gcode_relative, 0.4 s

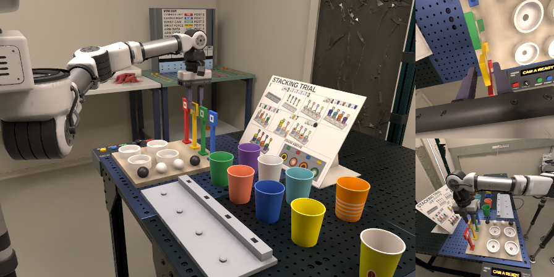R 761 378 185, -1 1 -100, -100 0 1, 30. Base. Camera 214 -676 492, 47 81 -35, 87 -49 1

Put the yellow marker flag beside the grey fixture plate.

G91 G1 X0.2 Y0.7 Z-15.5
